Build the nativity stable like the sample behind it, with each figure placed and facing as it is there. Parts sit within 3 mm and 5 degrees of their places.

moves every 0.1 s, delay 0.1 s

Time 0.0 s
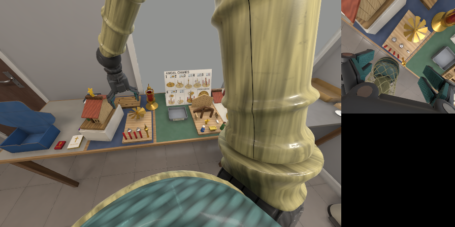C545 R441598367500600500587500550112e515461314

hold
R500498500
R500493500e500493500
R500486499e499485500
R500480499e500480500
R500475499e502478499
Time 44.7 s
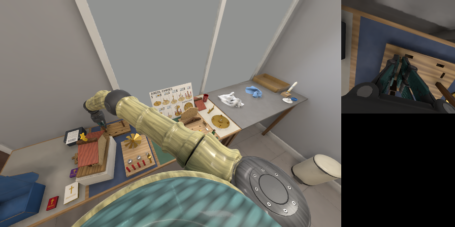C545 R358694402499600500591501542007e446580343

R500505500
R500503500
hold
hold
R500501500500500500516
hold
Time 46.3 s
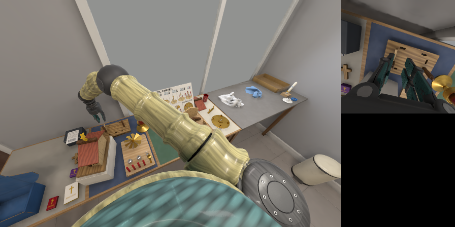C545 R363668402499600500591501542030e450554345

R547456502
R552462501
R557469501
R560474502
R562479503
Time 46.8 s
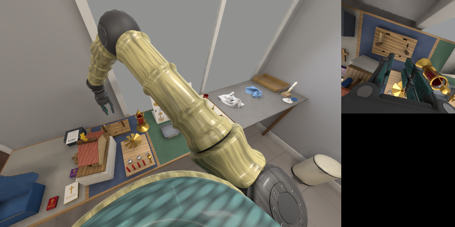C545 R390647403499600500591501542030e466519346

R563483502e542462506
R563487502e542467506
R564489503e541471505
R565492503e541475505
R565495503e541478505
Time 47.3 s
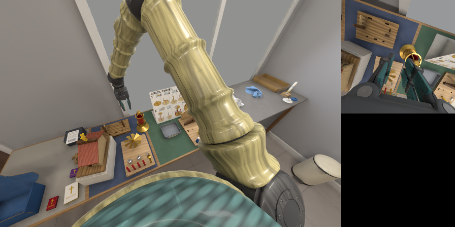C545 R424639404499600500591501542030e489498348

R565498504e540481505
R564500504e539484505
R564504504e539488506
R564507505e538492507
R563511505e536496508
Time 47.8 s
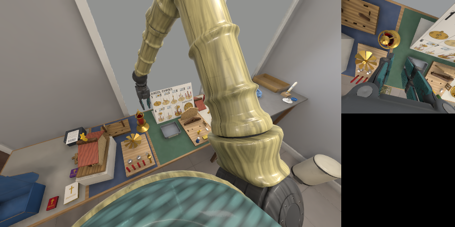C545 R459639406499600500591501542030e511488351

R563514506e536499509
R562515506e535501510
R561515506e535502509
R561514505e536503508
R562513505e538504507
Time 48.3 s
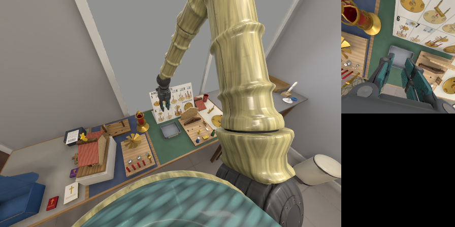C545 R494647409499600500591501542030e532488356

R562511505e539504506
R562511505e539505505
R562512505e540506504
R562513505e540508503
R561514505e540510503
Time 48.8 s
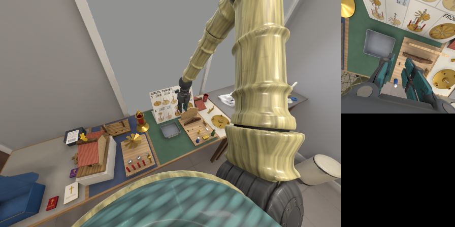C545 R528654412499600500591501542030e555491359

R560516505e539512503
R560519505e538515503
R558522504e537519504
R555528504e535524507
R550535504e530529510
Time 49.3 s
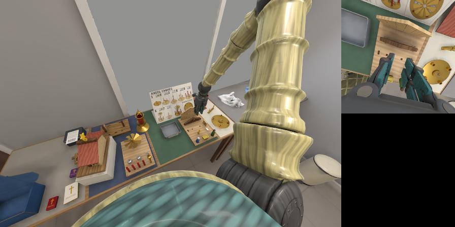C545 R562664414499600500591501542030e579499361

R542545503e522536515
R531551503e514540519
R517549502e504539521
R506542500e496533519
R499529499e493524514
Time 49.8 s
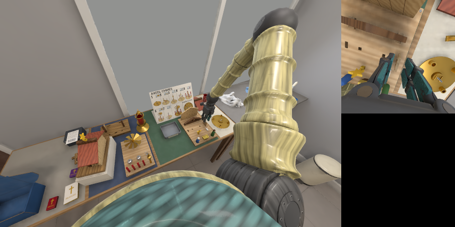C545 R579690416500600499591501542030e591519369

R497517499e495514508
R497507499e497506504
Re499502501
hold
hold
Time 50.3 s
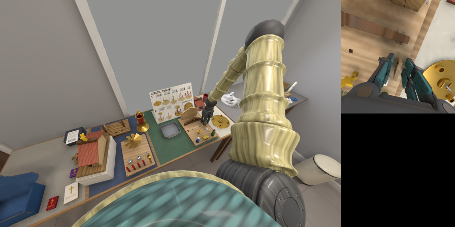C545 R579697416500600500591500542030e589527373

hold
hold
R499498499
R498498498
hold
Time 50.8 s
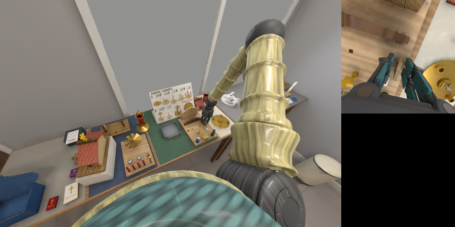C545 R579696416500600500591500542030e589526373

hold
hold
R501499499
R501499499501500500470
hold
hold
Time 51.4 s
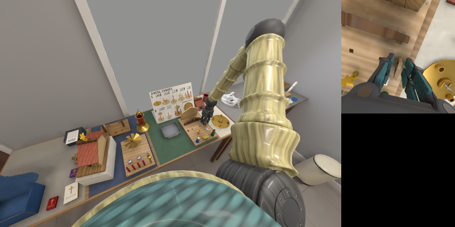C545 R579696415500600500591500542029e589526373

hold
hold
hold
R500498499
R500493499
R499485499
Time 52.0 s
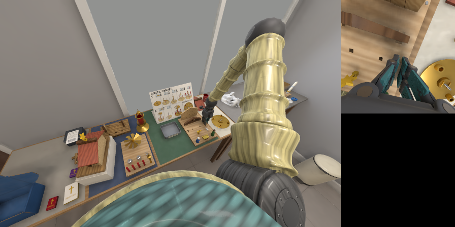C545 R579696415500600501591500542007e589526373

R498472500
R496460500
R485451499
R473446499e487459481
R459450499499500499500e478462484
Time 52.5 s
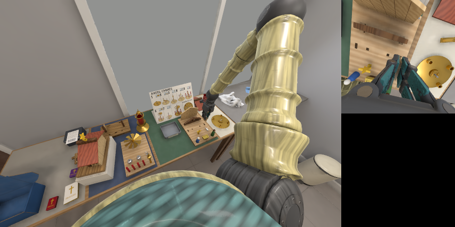C545 R575676415499600501591500542007e588512366

R449458499
R444466500
R440471500
R439475500
R437477500
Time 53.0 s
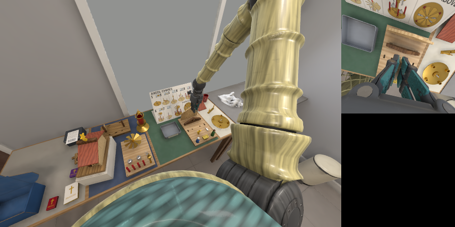C545 R546656415501600500591499542007e571495360

R436479500
R437481501e465492497
R437482501e466494496
R436482501e464495496
R436481501e464496495
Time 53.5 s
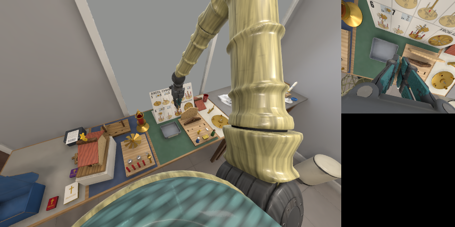C545 R511645416501600500591499542007e549488358

R436480502e465497495
R437481502e465499495
R437482502e465500495
R437483503e465503496
R436484503e465505496
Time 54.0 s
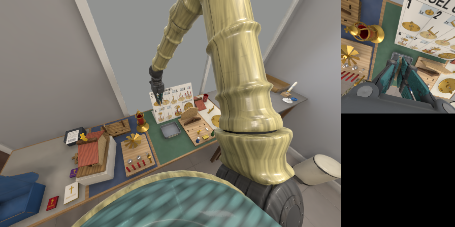C545 R476635417501600500591499542007e528487355

R435487503e464508496
R435490502e462511497
R435493503e461514498
R435497502e460519499
R435504502e459524500
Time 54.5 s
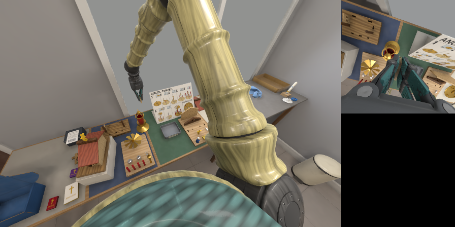C545 R440629419501600500591500542007e507493353

R436510501e458529501
R439520501e458535502
R442529501e459541503
R449539501e462545505
R457548501e465549505
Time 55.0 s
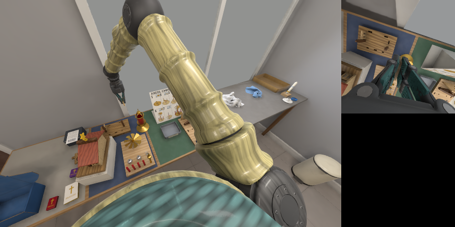C545 R407639419501600499591500542007e483511354

R467556500e470551505
R475561500e477552506
R483564501
R490564501
R496557501
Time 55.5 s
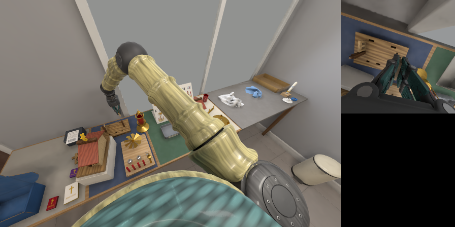C545 R391671419500600499591500542007e467540357

R500546501
R501532501
R501520500
R501509500
hold
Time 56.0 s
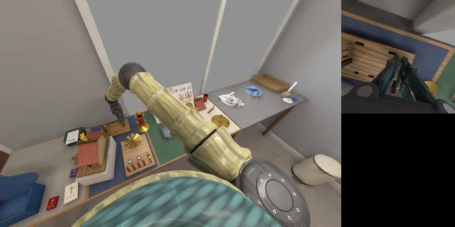C545 R390690419500600500591500542007e463558359

hold
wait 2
R501500500
R502500501
R501500501
hold
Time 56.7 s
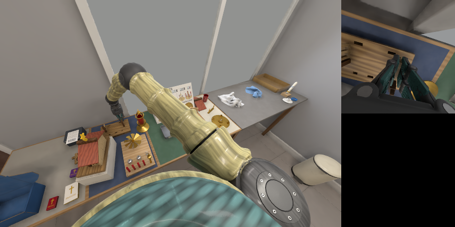C545 R391690420500600500591500542007e463558359

hold
hold
R501500498
R502501496
R502501495501501501500
R502501495
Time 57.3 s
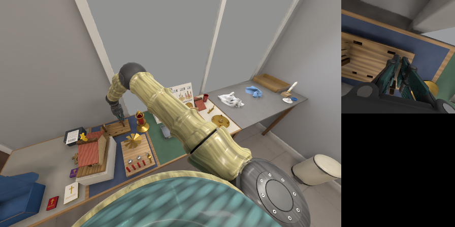C545 R391691419500600500591500542007e463558359

R502502496
R501504498
R500506499
R500506500
R500505500
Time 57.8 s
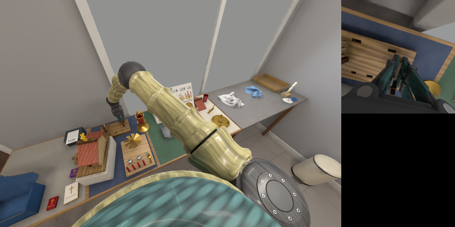C545 R392693417499600501591501541007e463557358

R500505500
R500505500
R500505500
R500504500
hold
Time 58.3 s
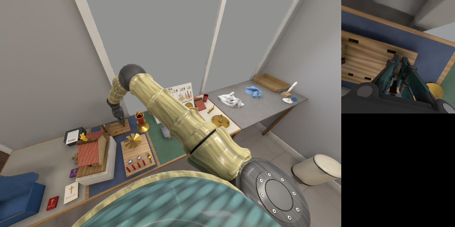C545 R392695418499600501591501541007e463559359

hold
R500502500500500500516
R500500500
hold
R500496499
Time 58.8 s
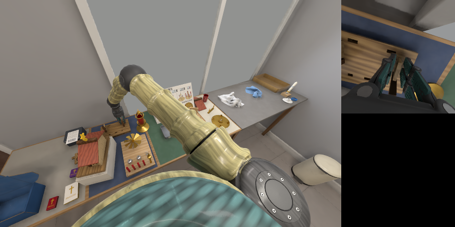C545 R392696417499600500591501541024e463560359

R500492499
R500485500500500500508
R500472500
R501457500
R505445502500499500500e513456498
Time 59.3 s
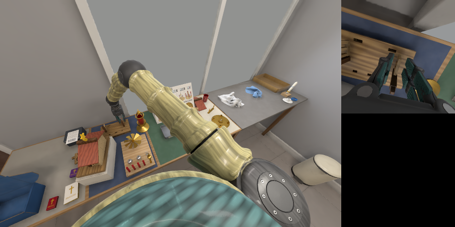C545 R392689417499600500591501541032e464553358

R510439504500498500500e519453500
R518439508499494500500
R527442512499490500500
R536448514499486500500
R543455516499483499500
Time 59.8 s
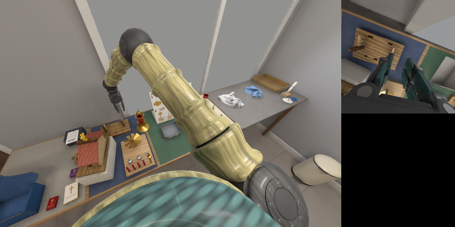C545 R400657421498600501587501549032e475528358

R550462518500481499500
R554469518500480499500
R558475516499480499500
R561481513499481499500e557480513
R563488510499481500500e558483512
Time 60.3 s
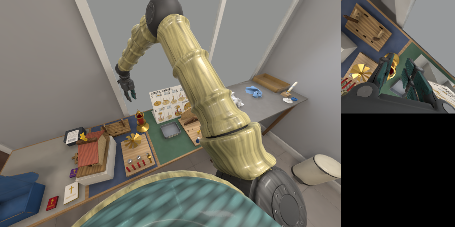C545 R427637430499600501565500576032e500510363

R565493507500480500500e557486509
R565496505500480499500
R564498503500481499500
R564500502500481499500
R565501501500481499500
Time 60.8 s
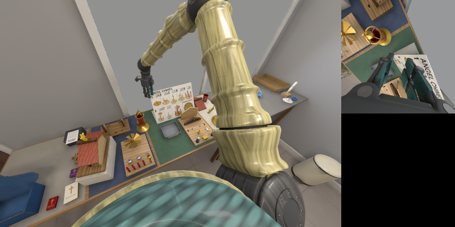C545 R462634434499600501533500594032e532502367

R566501501499481499500e560500501
R565502501499481499500
R564503502500481500500
R564503502500480500500
R564506501500480499500
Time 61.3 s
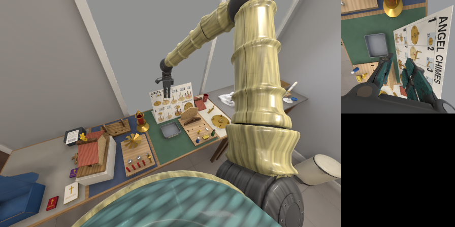C545 R498635434499600500497500600032e564502366

R563509502500481499500e555514493
R561516503500483499500e553519494
R559524502500486500500
R551535501500491500500
R542544501500495499500
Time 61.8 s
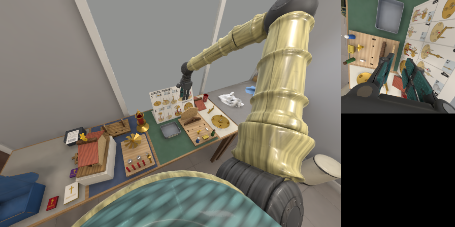C545 R533642436499600500463499593032e595511363

R527550501
R514552500501499499500e497528516
R505546500
R501537500
R498526499
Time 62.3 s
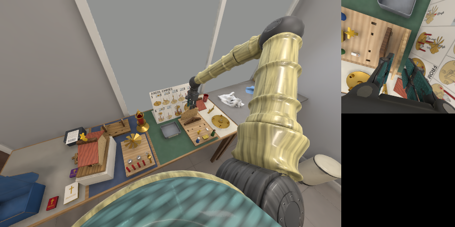C545 R547669436500600500458500591032e598525368

R498517499
R499507499
hold
hold
hold
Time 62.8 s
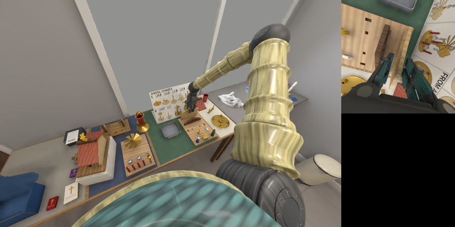C545 R547677436500600501458499591032e595529372

hold
R498499499
hold
hold
hold
R499500499500500500468
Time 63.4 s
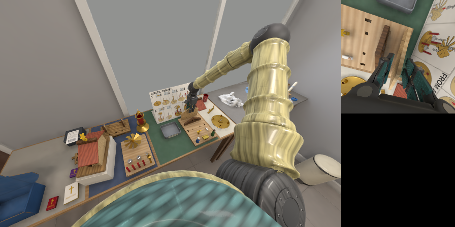C545 R546677436500600501459499591032e595529372

hold
hold
hold
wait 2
R500496499
R500490499
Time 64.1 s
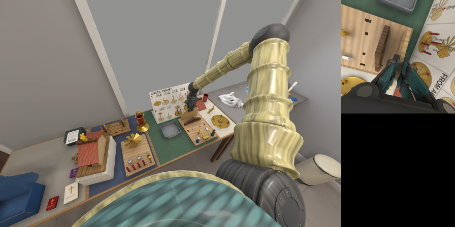C545 R546677436500600501459499591008e595529372

R499479500
R498467500e510485489
R491456500
R480449501
R468449503
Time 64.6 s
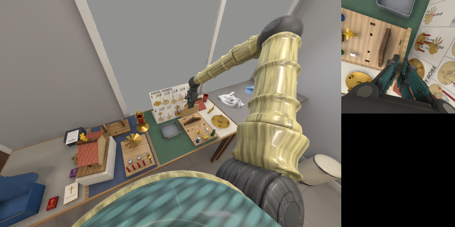C545 R545664436500600501459499591008e598522367

R457453504e480479497
R450459505
R446465506
R444469506
R442473505
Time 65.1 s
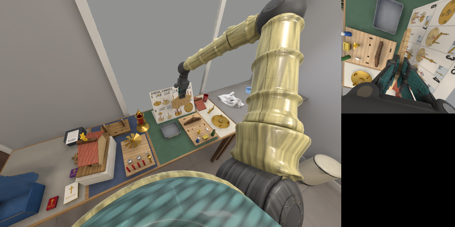C545 R522640439500600501459500591008e586510366

R440475504e462494507
R440476504
R440478503
R440479502
R438481500
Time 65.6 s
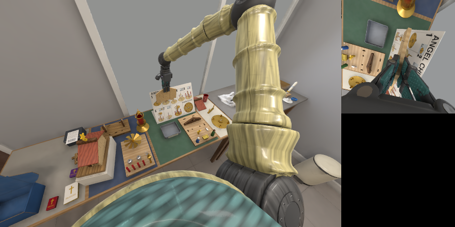C545 R489626441500600500459500591008e563506369

R438482498
R438485494e457502501
R438489492e457504500
R439495489e455505499
R438499486e454507498
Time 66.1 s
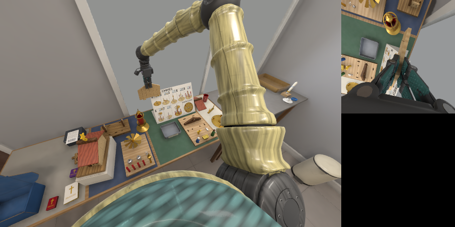C545 R455618440500600500459500591008e538506370

R438505484e453510497
R439508483e453512496
R440511483e453515496
R441514483e453518495
R442517483e454522494
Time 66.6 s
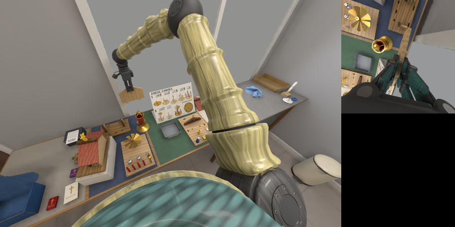C545 R421621431500600500459500591008e511513369

R442519483e454525492
R444523483e454529491
R446528483e455533491
R449534485e456539491
R454540487e460542490
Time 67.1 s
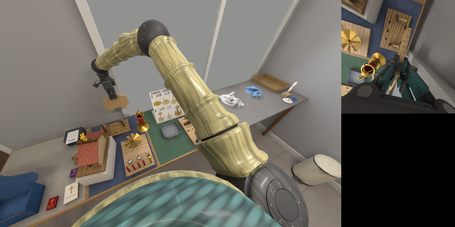C545 R390633422500600500459500591008e485528365

R463548489e465545491
R473554493e472548494
R484555496
R495548499
R500536501
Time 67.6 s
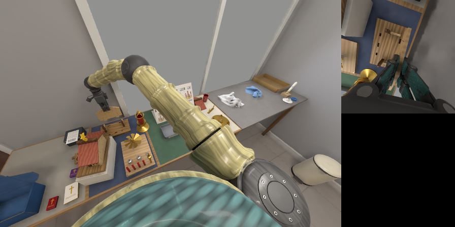C545 R371659416500600500459500591008e467554360

R502523502
R502513501
hold
hold
hold
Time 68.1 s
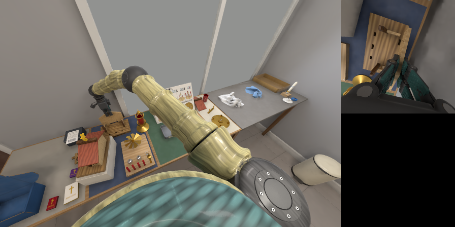C545 R371672417500600500459499591008e465562360

hold
hold
R501500500
hold
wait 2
R501500499
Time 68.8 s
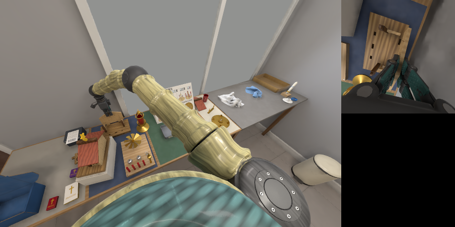C545 R371672417500600500459499591008e465562360

R502501497
R502501496
R502501496499501500500
R502502496
R501504498
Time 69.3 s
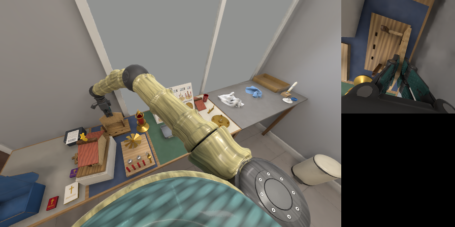C545 R372672415500600500459500591008e465561361

R500505499
R500505500
R500505500
R500506500
R500505500
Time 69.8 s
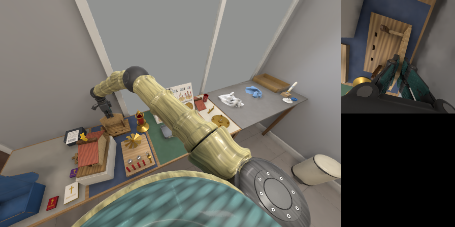C545 R372675415499600499459500591008e465562361

R500504500
R501503500
hold
R501503500
hold
hold
